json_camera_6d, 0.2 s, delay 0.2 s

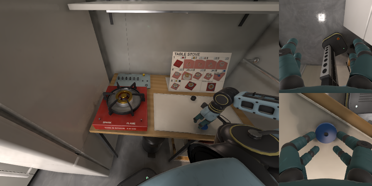R 362 170 552, 0 70 71, -91 29 -29, 42, tips 19 -27 130, 19 31 131, -19 25 130, -19 -22 130. L -458 321 56, -4 75 66, 13 -65 75, 112, tips 19 66 131, 19 -66 131, -19 -66 131, -19 66 131. Base. Head -26 45. Camera 1398, 0 -70 -71
{"right": {"position": [0.362, 0.170, 0.552], "rotation": [0.413, 0.648, -0.640, -0.911, 0.294, -0.290], "gripper": 0.042, "thumb": [0.019, -0.027, 0.130], "index": [0.019, 0.031, 0.131], "middle": [-0.019, 0.025, 0.130], "ring": [-0.019, -0.022, 0.130]}, "left": {"position": [-0.458, 0.321, 0.056], "rotation": [-0.991, -0.114, 0.067, 0.125, -0.653, 0.747], "gripper": 0.112, "thumb": [0.019, 0.066, 0.131], "index": [0.019, -0.066, 0.131], "middle": [-0.019, -0.066, 0.131], "ring": [-0.019, 0.066, 0.131]}, "base": [0.000, 0.000, 0.000], "head": [-0.458, 0.794]}

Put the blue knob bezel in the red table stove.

{"right": {"position": [0.261, 0.118, 0.554], "rotation": [-0.094, 0.708, -0.700, -0.996, -0.067, 0.067], "gripper": 0.027, "thumb": [0.019, -0.024, 0.130], "index": [0.019, 0.024, 0.130], "middle": [-0.019, 0.023, 0.130], "ring": [-0.019, -0.021, 0.130]}, "left": {"position": [-0.459, 0.322, 0.056], "rotation": [-0.991, -0.113, 0.068, 0.125, -0.652, 0.748], "gripper": 0.112, "thumb": [0.019, 0.066, 0.131], "index": [0.019, -0.066, 0.131], "middle": [-0.019, -0.066, 0.131], "ring": [-0.019, 0.066, 0.131]}, "base": [0.000, 0.000, 0.000], "head": [-0.459, 0.794]}
